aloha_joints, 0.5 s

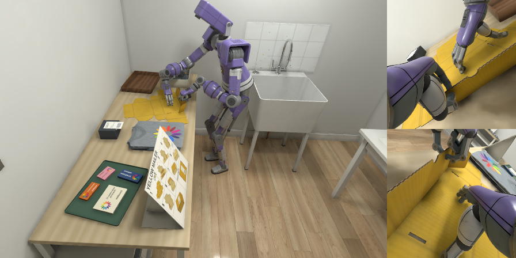R joints 56 25 -46 82 68 -73 -57, 467 -62 811, 1 -7 -100, 1 100 -7, 96, tips 15 -36 106, 23 128 108, 8 118 114, -13 131 105. L joints 20 24 -44 128 -15 -79 46, 378 60 852, 15 -1 -99, -99 6 -15, 0, tips 17 -37 107, 19 -51 106, 6 -45 63, -11 -43 56. Torso joints 477. Base. Camera 806 1618 1796, -25 -76 -60, -95 30 3
[0.354, 0.413, -0.760, 2.242, -0.268, -1.381, 0.803, 0.00, 0.017, -0.037, 0.107, 0.019, -0.051, 0.106, 0.006, -0.045, 0.063, -0.011, -0.043, 0.056, 0.973, 0.440, -0.806, 1.428, 1.191, -1.276, -0.993, 1.00, 0.015, -0.036, 0.106, 0.023, 0.128, 0.108, 0.008, 0.118, 0.114, -0.013, 0.131, 0.105, 0.477, 0.000, 0.000, 0.000]

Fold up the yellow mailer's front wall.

[0.173, 0.463, -0.825, 2.279, -0.595, -1.184, 0.952, 0.00, 0.019, -0.052, 0.097, 0.022, -0.040, 0.098, 0.006, -0.045, 0.063, -0.010, -0.043, 0.056, 0.972, 0.427, -0.822, 1.394, 1.176, -1.271, -1.007, 1.00, 0.015, -0.036, 0.106, 0.021, 0.130, 0.107, 0.006, 0.127, 0.111, -0.012, 0.131, 0.105, 0.477, 0.000, 0.000, 0.000]
